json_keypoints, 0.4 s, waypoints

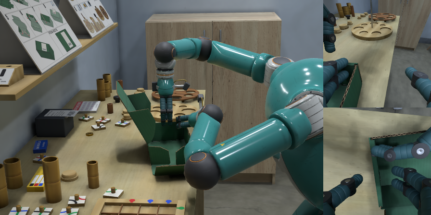R 501 -120 84, 0 1 -100, -10 99 1, 47, tips 0 -32 145, 12 31 146, -12 31 147. L 400 -124 68, 22 -89 -39, -97 -22 -5, 94, tips 0 56 146, 12 -55 146, -12 -55 146. Base. Camera 368 1558 635, 8 -95 -29, -100 -8 -3
{"right": {"points": [500.6, -121.4, 204.3, 504.6, -152.9, 83.9, 497.6, -86.7, 84.8], "thumb": [0.0, -32.2, 145.1], "index": [11.5, 31.5, 146.5], "middle": [-11.5, 31.4, 146.6]}, "left": {"points": [373.5, -17.5, 115.3, 344.8, -137.2, 65.3, 455.8, -111.8, 70.9], "thumb": [0.0, 55.8, 145.6], "index": [11.5, -55.0, 146.4], "middle": [-11.5, -55.4, 146.3]}, "base": [0.0, 0.0, 0.000]}

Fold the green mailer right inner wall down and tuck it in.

{"right": {"points": [515.6, -148.9, 213.7, 520.1, -180.8, 93.4, 510.3, -114.6, 94.1], "thumb": [0.0, -32.4, 145.1], "index": [11.5, 32.0, 147.0], "middle": [-11.5, 31.7, 146.6]}, "left": {"points": [375.4, -18.8, 109.0, 345.8, -137.6, 59.2, 454.0, -113.5, 60.7], "thumb": [0.0, 56.2, 145.0], "index": [11.5, -52.6, 146.5], "middle": [-11.5, -50.4, 148.3]}}
